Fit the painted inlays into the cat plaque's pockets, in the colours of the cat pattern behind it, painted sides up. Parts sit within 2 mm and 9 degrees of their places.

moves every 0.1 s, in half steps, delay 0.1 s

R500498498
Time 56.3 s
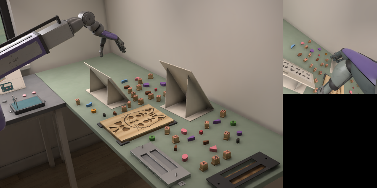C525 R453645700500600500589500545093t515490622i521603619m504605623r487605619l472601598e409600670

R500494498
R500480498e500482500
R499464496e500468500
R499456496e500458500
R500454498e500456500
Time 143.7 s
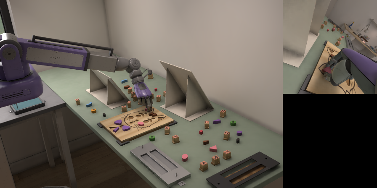C525 R493712665503600499539498408016t515531622i524561623m506563623r493529564l483531557e455654681

Rt500499499i500501500m500501499r500500499
Ri500501500r500500499
Rt500498500i500503500m500503500
R500496500t500494500i500511500m500507500r500500503l500500503
R500480500i500509500r499501506l500500505
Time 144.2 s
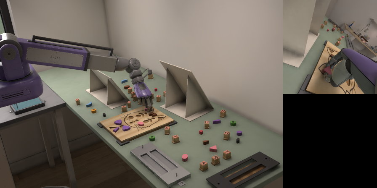C525 R493712666503600499539498408024t515528622i524566623m506567622r492528565l483531557e456653681

R500460506500498500500t500497500i500505500l500501510
R503444530500488500500m500501500r499503506l500501506
R509440562500476500500i500499500r500502505
R515456593500466502500r500501503l500501502
R519476615500458502500r500500502l500501502
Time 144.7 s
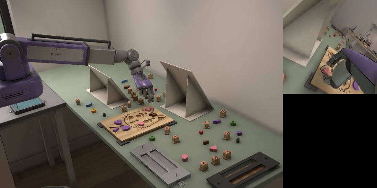C525 R495700678502600499553498415031t515525622i524571623m506571622r492531575l482532565e454643689

R519490625500454502500r500500503l500501505
R520496627500450500500l500501502
R521498625502452500500l500500502
R519500625502452501500l500500501
R519504625502452501500l500500502
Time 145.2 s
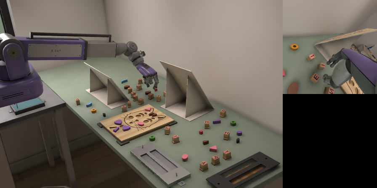C525 R500698711501600499583499445031t515525622i524570623m506571622r492531578l482532569e454642710

R519510617502454501500
R516522597502462501500
R512532571502472500500
R506536542502484500500
R502532516
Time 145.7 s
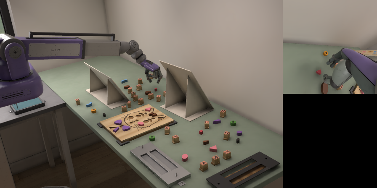C525 R504705733500600499596500471031t515525622i524570623m506571622r492531578l482532570e457648724

R500518502502498500500
hold
hold
hold
hold
R499516496t500501500i500499500
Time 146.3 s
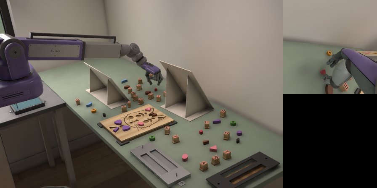C525 R504707734500600500596500472031t515525622i524570623m506571622r492531578l482532570e457650724

R499532496i500499500m500501500
R500538498t501505499i500498500m500498500r500500498l500500499
R501532498t500501500i500499500m500500501r499500500l500500501
R500518498m500501500
Rt500503500i500498500m500499500r500500499l501500500
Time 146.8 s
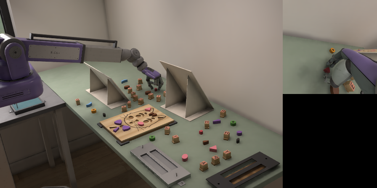C525 R504716734500600500596500472028t515527621i524569623m506571623r491531578l482532570e458657724

R500498498t500500501i500499500r500500499l500500501
Rt500502500i500499500
R500498498t500499500i500501500m500499500l500500501
Rt500499500m500499500
Rt500503500i500497500m500497500
Rt500504500i500495500m500496500
Rt500504500i500495500m500496500
Rt500504500i500495499m500496500
